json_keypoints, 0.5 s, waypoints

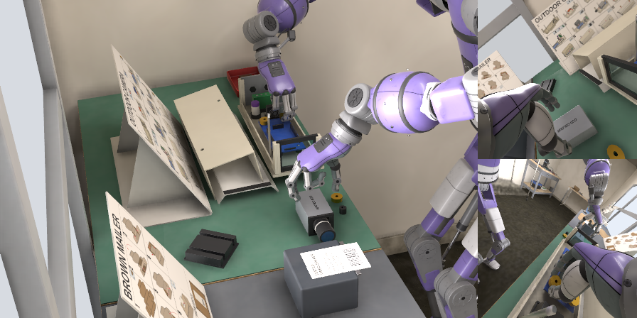R 454 -155 39, 0 -1 -100, -10 99 -1, 18, tips 15 30 124, 24 62 125, 6 63 125, -10 43 56. L 488 194 42, 0 0 -100, -100 1 0, 70, tips 15 -4 125, 24 -89 126, 7 -90 125, -10 -41 66. Base. Camera 900 1457 959, -17 -83 -53, -97 23 -6
{"right": {"points": [453.7, -154.2, 158.5, 455.4, -174.2, 38.7, 451.6, -136.7, 38.3], "thumb": [15.4, 29.9, 124.2], "index": [23.8, 62.2, 125.2], "middle": [5.8, 62.9, 125.0], "ring": [-9.9, 43.2, 55.7]}, "left": {"points": [488.1, 194.5, 162.0, 442.9, 194.8, 42.0, 533.4, 194.1, 42.0], "thumb": [14.7, -4.0, 124.6], "index": [23.7, -89.0, 125.7], "middle": [6.6, -89.9, 125.3], "ring": [-10.0, -40.6, 66.3]}, "base": [0.0, 0.0, 0.000]}

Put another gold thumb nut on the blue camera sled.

{"right": {"points": [452.5, -154.5, 156.5, 444.3, -163.6, 36.6, 460.2, -147.6, 36.5], "thumb": [17.1, 43.2, 120.9], "index": [22.9, 57.3, 124.0], "middle": [5.4, 55.9, 122.8], "ring": [-9.9, 43.2, 56.1]}, "left": {"points": [488.2, 194.8, 161.7, 443.0, 195.1, 41.7, 533.4, 194.4, 41.7], "thumb": [14.6, -3.9, 124.6], "index": [23.6, -88.8, 125.7], "ring": [-9.9, -40.6, 66.4]}}
